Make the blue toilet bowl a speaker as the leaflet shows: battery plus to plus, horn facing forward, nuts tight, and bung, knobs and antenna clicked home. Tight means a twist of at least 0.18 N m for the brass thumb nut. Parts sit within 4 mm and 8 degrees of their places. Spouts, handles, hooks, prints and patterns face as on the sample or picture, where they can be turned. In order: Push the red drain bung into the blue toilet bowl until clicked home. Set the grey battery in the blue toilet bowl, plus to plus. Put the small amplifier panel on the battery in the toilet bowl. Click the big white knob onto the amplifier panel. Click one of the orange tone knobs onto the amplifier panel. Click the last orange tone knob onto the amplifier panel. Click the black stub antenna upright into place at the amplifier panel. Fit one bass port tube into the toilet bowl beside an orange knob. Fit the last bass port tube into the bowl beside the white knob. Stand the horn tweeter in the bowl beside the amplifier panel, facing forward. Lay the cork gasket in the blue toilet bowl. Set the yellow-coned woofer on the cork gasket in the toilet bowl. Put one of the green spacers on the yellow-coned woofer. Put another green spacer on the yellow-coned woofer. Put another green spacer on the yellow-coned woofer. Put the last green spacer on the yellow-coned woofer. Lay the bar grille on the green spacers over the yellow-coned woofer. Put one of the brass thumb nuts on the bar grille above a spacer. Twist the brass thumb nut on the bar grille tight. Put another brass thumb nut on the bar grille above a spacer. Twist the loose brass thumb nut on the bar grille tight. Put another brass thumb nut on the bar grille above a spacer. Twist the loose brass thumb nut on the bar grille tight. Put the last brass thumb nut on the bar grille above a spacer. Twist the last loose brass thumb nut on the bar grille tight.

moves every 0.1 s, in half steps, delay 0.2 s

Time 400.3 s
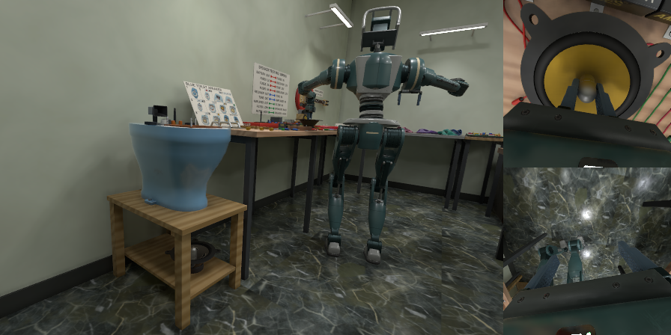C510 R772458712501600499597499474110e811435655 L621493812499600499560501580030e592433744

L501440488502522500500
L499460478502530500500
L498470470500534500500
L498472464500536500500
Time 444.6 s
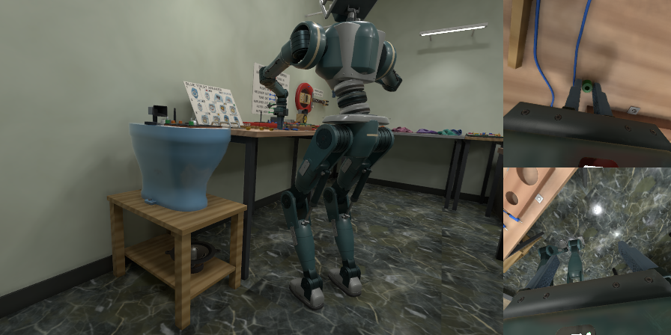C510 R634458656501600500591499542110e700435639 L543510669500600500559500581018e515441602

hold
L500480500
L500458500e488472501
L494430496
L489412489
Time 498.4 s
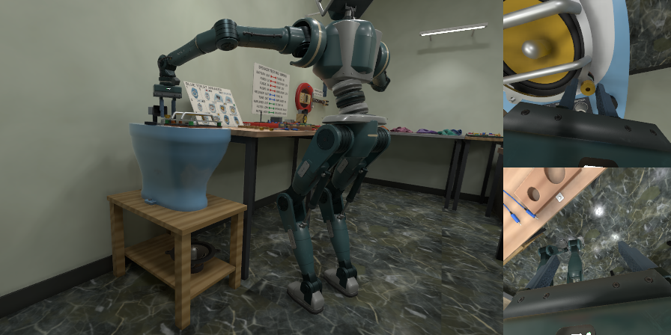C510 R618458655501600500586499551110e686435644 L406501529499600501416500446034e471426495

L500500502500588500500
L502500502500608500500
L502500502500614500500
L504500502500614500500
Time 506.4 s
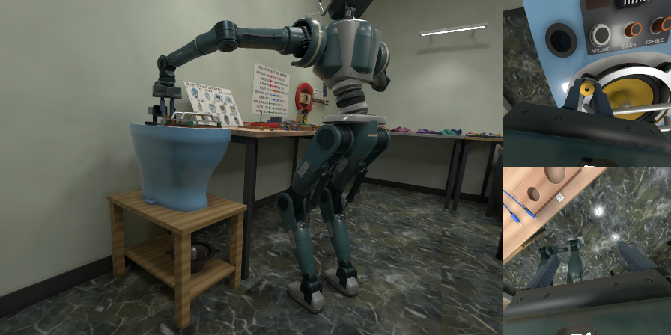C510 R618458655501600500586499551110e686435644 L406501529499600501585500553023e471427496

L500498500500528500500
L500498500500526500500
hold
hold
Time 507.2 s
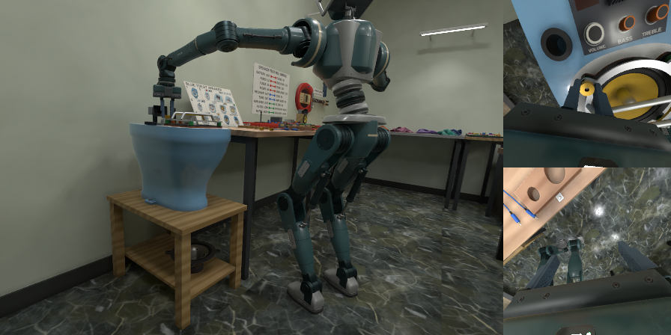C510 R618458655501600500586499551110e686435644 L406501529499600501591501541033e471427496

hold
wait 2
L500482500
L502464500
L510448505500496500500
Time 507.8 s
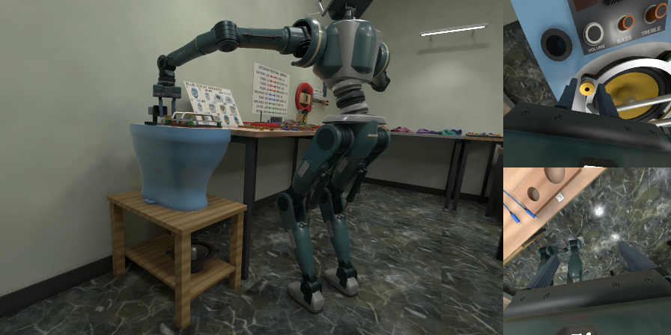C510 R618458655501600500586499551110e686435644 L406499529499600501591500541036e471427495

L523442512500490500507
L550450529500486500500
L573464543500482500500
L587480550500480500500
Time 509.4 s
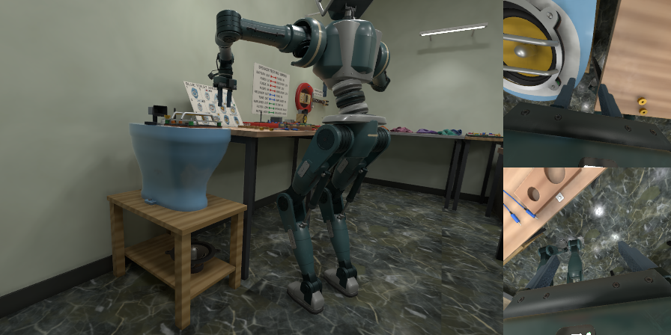C510 R618458655501600500586499551110e686435644 L468485565499600500564501577043e472423492

L591500554500482500500
L593504552500480500500
L591504554500480500500
L589510552500480498500
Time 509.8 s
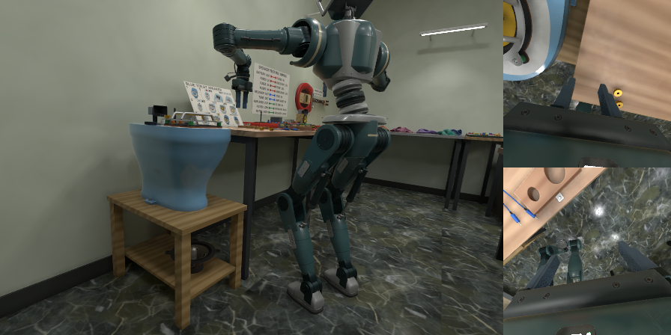C510 R618458655501600500586499551110e686435644 L488485576499600500553501585043e468431507

L585516550500482498500
L566528538500484498500
L542536525502488500500
L521538511502494500500
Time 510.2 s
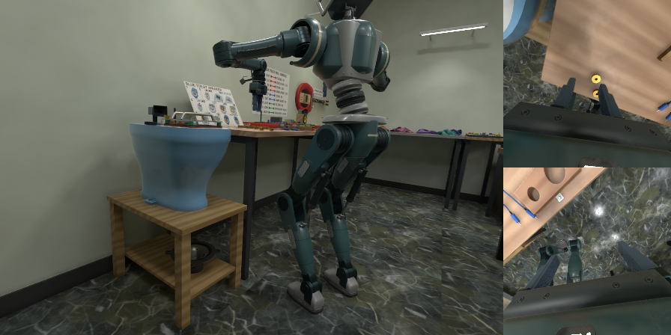C510 R618458655501600500586499551110e686435644 L507488587500600500541500591043e468440526

L506536502
L500534500
L500530500
L500518500
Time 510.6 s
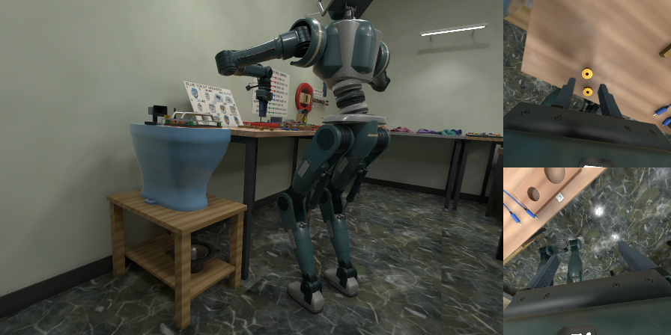C510 R618458655501600500586499551110e686435644 L511496589500600500537500593043e469444528

hold
hold
hold
hold
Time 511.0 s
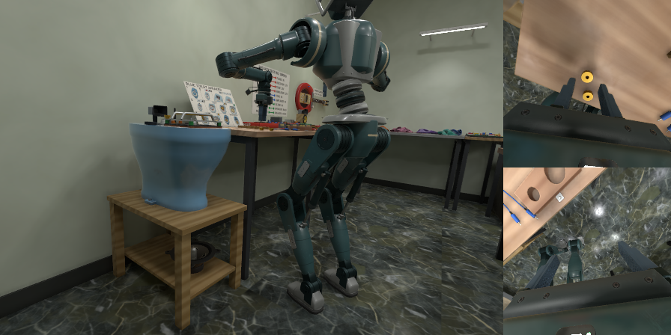C510 R618458655501600500586499551110e686435644 L511499590500600500537500593043e469445527

L498514500
L498530500500498500493
L500542498
L502542500
L500536500
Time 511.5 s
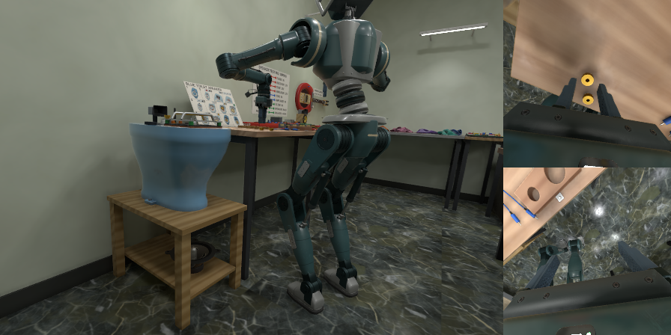C510 R618458655501600500586499551110e686435644 L510505589500600500536500593036e470447527

L500526500e502502502
L498514500
hold
hold
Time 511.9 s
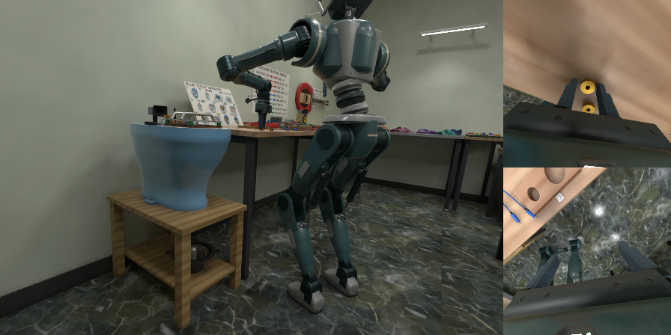C510 R618458655501600500586499551110e686435644 L510511590500600500536500593036e470448527

L500500500500500500473
hold
hold
hold
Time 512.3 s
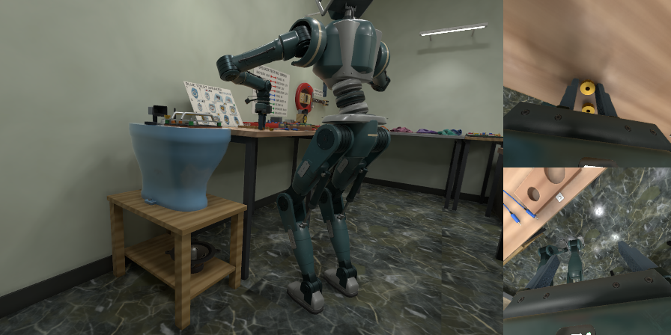C510 R618458655501600500586499551110e686435644 L510511590500600500536500593024e470448527

hold
hold
L500482500
L500460500
L496436496500504500500
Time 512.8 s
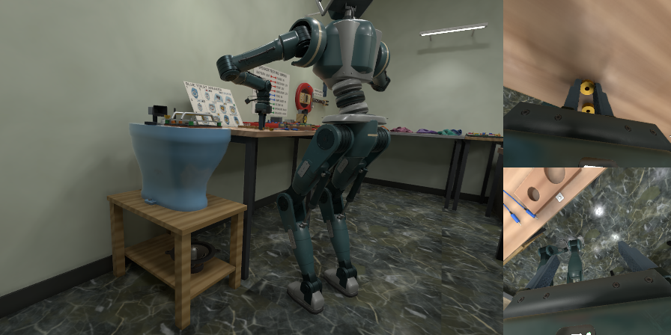C510 R618458655501600500586499551110e686435644 L510510589500600500536500593023e470448527

L491418489498506500500
L481408479498506500500
L470410468500506500500
L457422451500506500500
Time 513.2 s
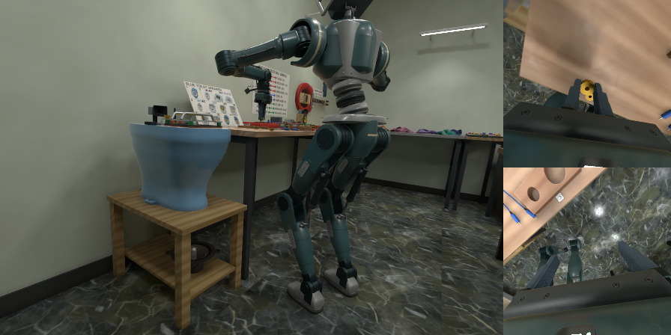C510 R618458655501600500586499551110e686435644 L508493587500600500539500592023e468441525

L446438438500506500500
L438458430498508500500
L435474424498508500500
L433486421500506500500
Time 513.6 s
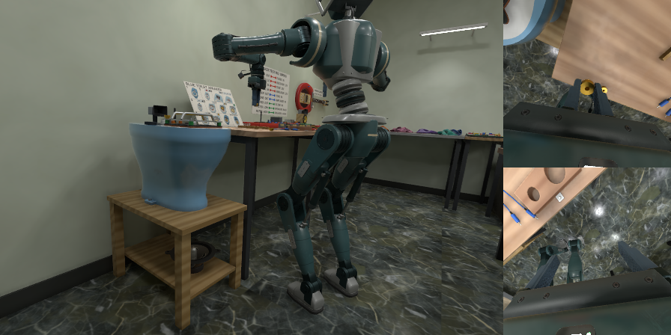C510 R618458655500600500586499551110e686435644 L497479575500600500544500590023e468429506

L431494419500506500500
L429500419498506500500
L429500419498504500500e553452419
L431500419500504500500e557460428
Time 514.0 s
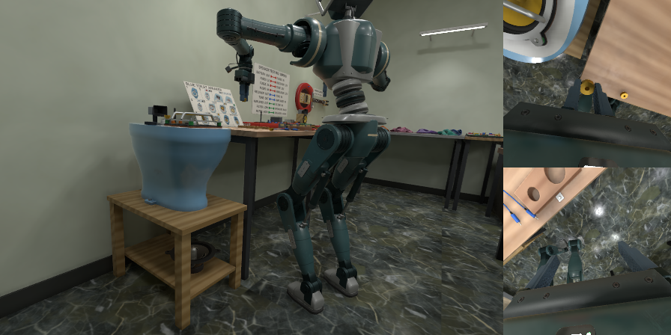C510 R618458655500600500586499551110e686435644 L483477557500600500548500588023e477417483

L431500419500506500500
L431500421500506502500
L431500421500506502500
L431500419500506500500
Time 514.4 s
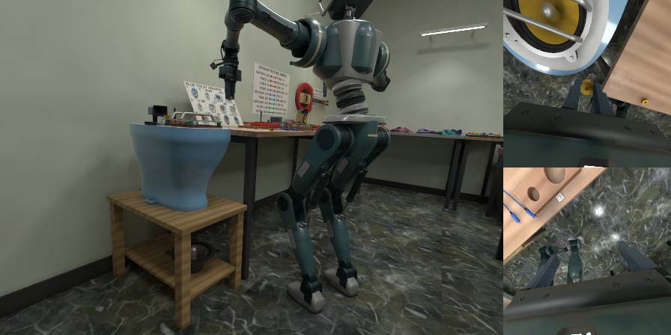C510 R618458655501600500586499551110e686435644 L468477540500600500551500586023e488408470

L431500419500506500500e532490476
L431504419498506500500
L431506421498506500500
L433510421500506500500
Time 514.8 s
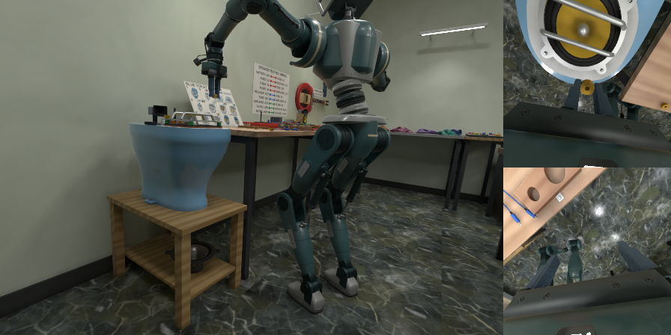C510 R618458655501600500586499551110e686435644 L451478521500600500555500583023e495405464

L437516426500506502500
L452526443500506502500
L468536466
L485538485
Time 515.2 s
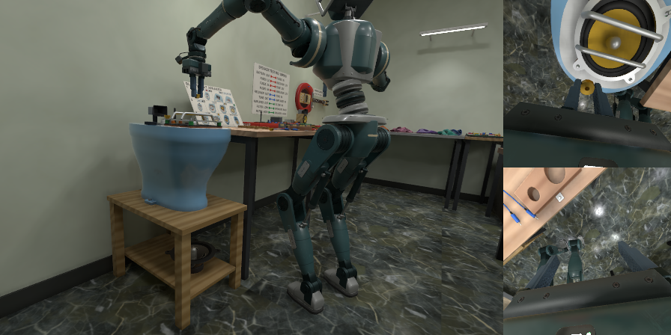C510 R618458655500600500586499551110e686435644 L440481507500600501558499581023e496405464

L496536496
L500534500
L502530502
L502518502
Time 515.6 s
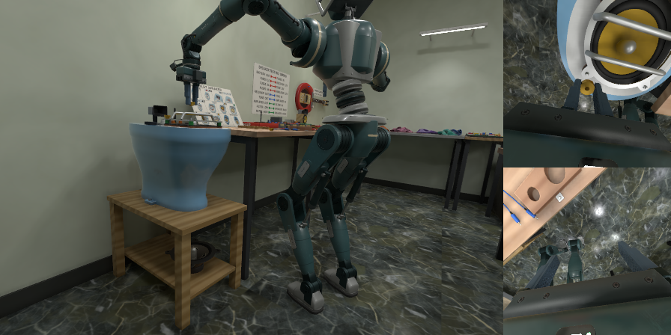C510 R618458655501600500586499551110e686435644 L438489505500600500559500581023e494406465

hold
L500500500500502500500
hold
hold
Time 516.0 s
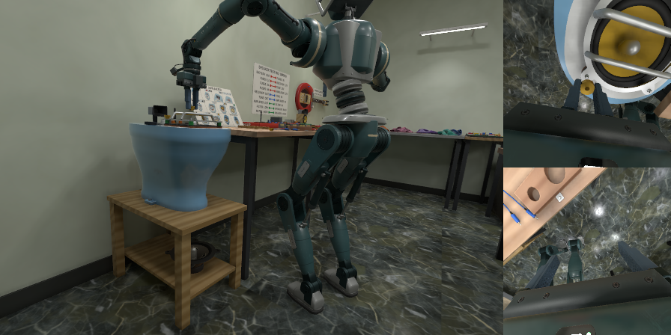C510 R618458655501600500586499551110e686435644 L438492505500600500559500580023e493407465

hold
L500514500
L500528498
L500532498
L500528498e492514503
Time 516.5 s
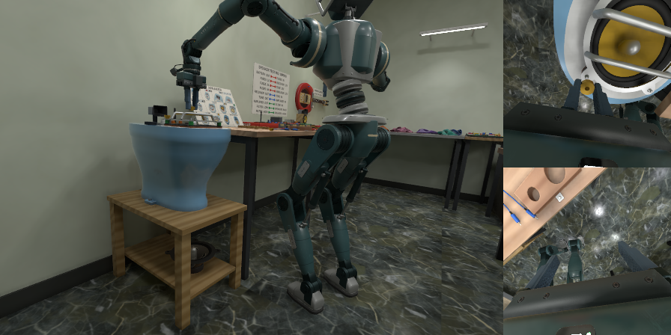C510 R618458655501600500586499551110e686435644 L438494506500600500559500580023e492407466

L500524500
L500518502
L500512500
hold
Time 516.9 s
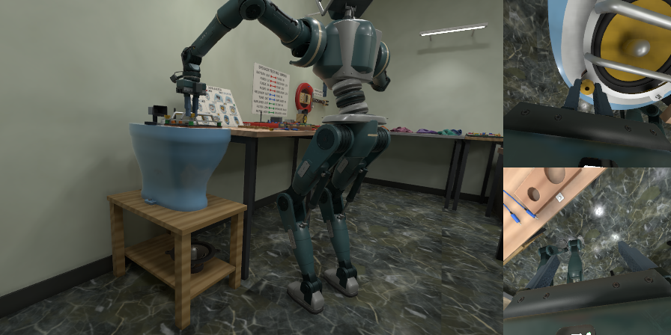C510 R618458655501600500586499551110e686435644 L438500505500600500559500580023e491409467

hold
hold
L500500500500544500500
L500500500500586500500
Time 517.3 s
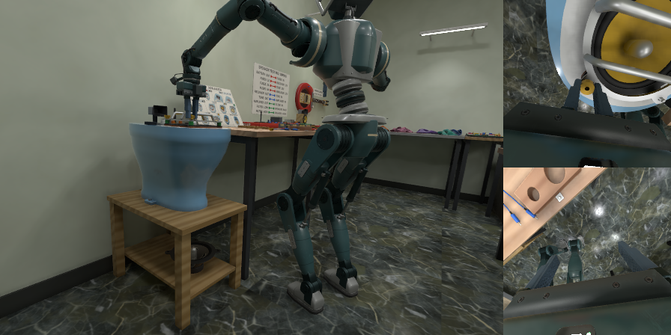C510 R618458655501600500586499551110e686435644 L438500505500600500559500580023e491409467

L500500500500604500500
L500500500500606500500
L500500500500606500500e500510498
L500500500500604500500
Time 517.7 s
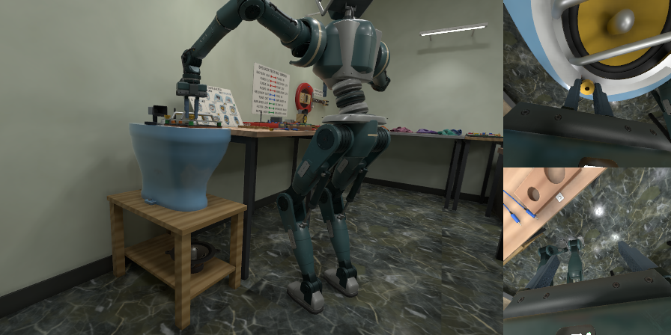C510 R618458655501600500586499551110e686435644 L438500505500600500597500523023e491409467

L500500500500606500500
L502500500500606500500
L502500500500606498500
L502500500500606498500
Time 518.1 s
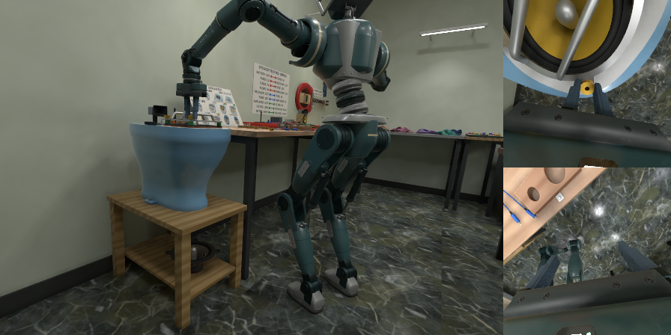C510 R618458655501600500586499551110e686435644 L437500505499600500585501448023e491410467

L502500500500606500500e500510498
L502500500500606500500
L502500500500606498500
L502500500500600498500
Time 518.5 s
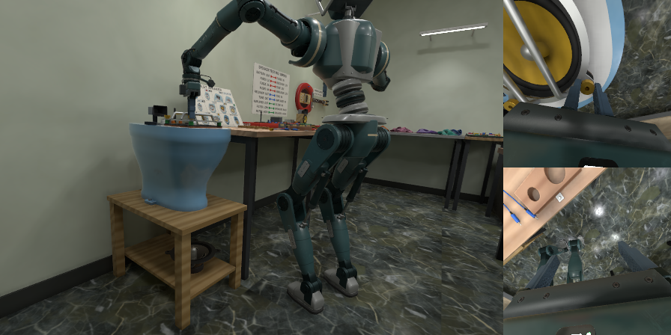C510 R618458655501600500586499551110e686435644 L437500505500600500523500403023e491411466

L502500500500562500500
L502500498500516500510
L502500498500458500500
L500500500500412500500
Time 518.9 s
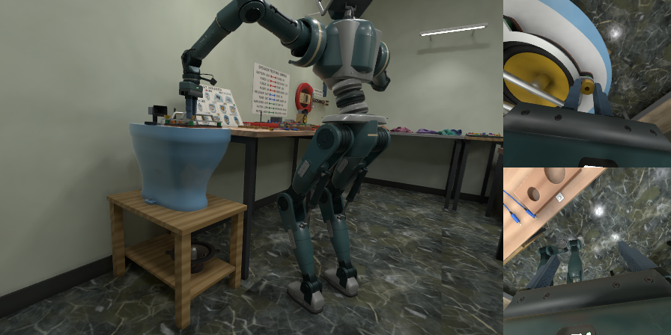C510 R618458655501600500586499551110e686435644 L438501505500600500477500403026e491411466

L500500502500392500500e500502500
L500500500500388500500
L500500500500388500500
L500500500500388500500
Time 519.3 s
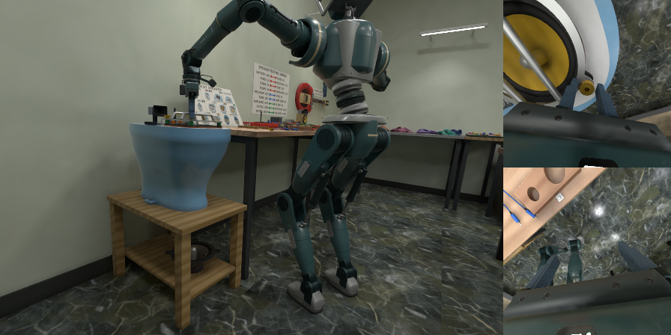C510 R618458655501600500586499551110e686435644 L438501505500600500547500412033e491411466

L500500500500388500500
L500500500500388500500e500500500
L500500500500388500500
L500500500500388500500
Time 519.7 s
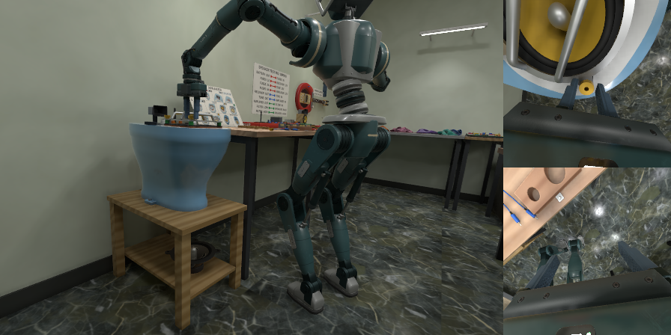C510 R618458655501600500586499551110e686435644 L438501505500600500597500476033e491410467

L500500500498388500500
L500500500500390500500e498500502
L500500500500388500500
L500500500500388500500
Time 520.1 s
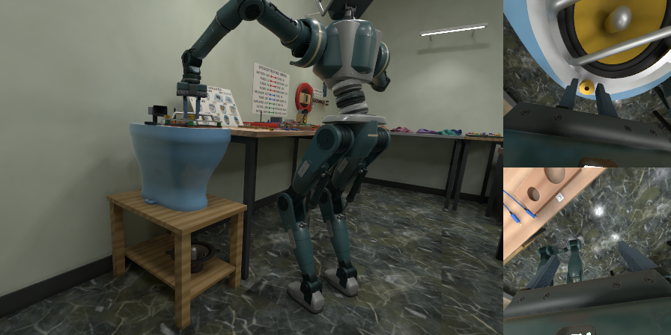C510 R618458655501600500586499551110e686435644 L438501505500600500584500555033e491409467

L500500500500390500500
L500500500500390500500e500500500
L500500500500388500500
L500500500500388500500
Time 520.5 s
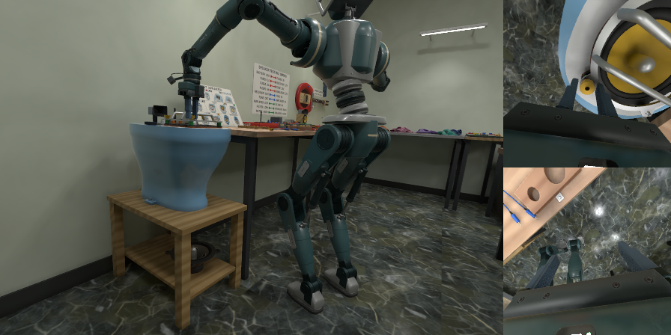C510 R618458655501600500586499551110e686435644 L438501505500600500516500599033e491409468

L500500500500388500500
L500500500500388500500
L500500500500390500500e500500500
L500500500500388500500
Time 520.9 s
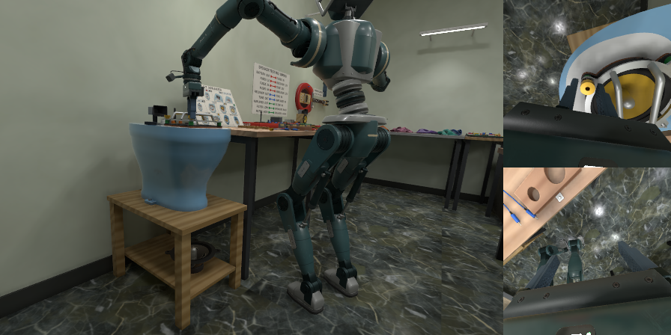C510 R618458655501600500586499551110e686435644 L438500505500600500438500578033e490407468

L500500500500388500500
L500500500498388500500
L500500500500388500500
L500502500500398500500e500500500
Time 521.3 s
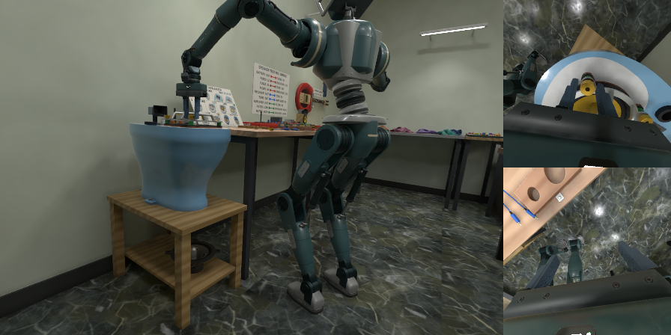C510 R618458655501600500586499551110e686435644 L438500505500600500400500507033e490407469

L500500500500436500500
L500500500500484500467
L500500500500542500500
L500500500500588500500
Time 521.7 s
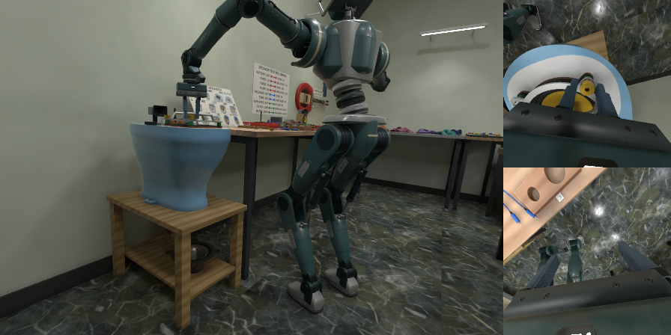C510 R618458655501600500586499551110e686435644 L438501505500600500408500460030e490407469

L502500502500608500500
L502500502500612500500
L502500502500612500500e502506496
L502500500500612500500
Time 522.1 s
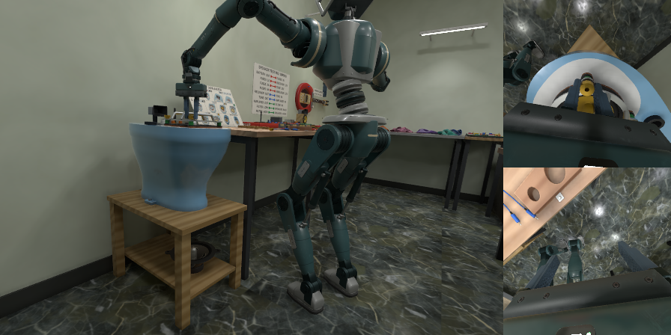C510 R618458655501600500586499551110e686435644 L437501505500600500405500531025e490407469

L502500500502612498500
L502500500502612498500
L504500500500612500500e504508494
L504500500500612500500
